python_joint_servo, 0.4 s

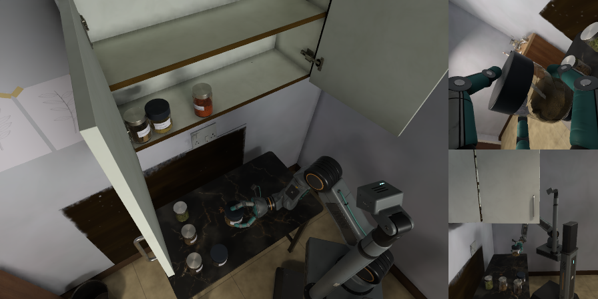R joints -56 44 126 89 96 -21, 168 546 322, -44 89 -9, 4 -8 -100, 80, tips 0 -46 146, 43 23 147, -44 24 147. Torso joints 572. Camera -375 459 1461, 61 15 -78, 23 -97 0
arm.servo_j([-0.970, 0.768, 2.206, 1.550, 1.680, -0.362])
arm.gripper.move(0.080)
arm.move_thumb(0.000, -0.046, 0.146)
arm.move_index(0.043, 0.023, 0.147)
arm.move_middle(-0.044, 0.024, 0.147)
torso.move(0.572)

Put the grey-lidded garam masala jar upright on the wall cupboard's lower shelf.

arm.servo_j([-0.877, 0.508, 2.175, 1.543, 1.521, -0.028])
arm.gripper.move(0.066)
arm.move_index(0.004, 0.015, 0.136)
arm.move_middle(-0.004, 0.015, 0.136)
